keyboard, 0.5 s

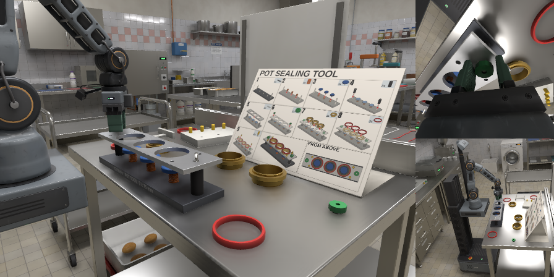R -269 165 821, 0 100 -1, -12 1 99, 40. Base. Camera 273, 0 24 97, 100 1 0

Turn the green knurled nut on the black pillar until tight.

> q27 x16
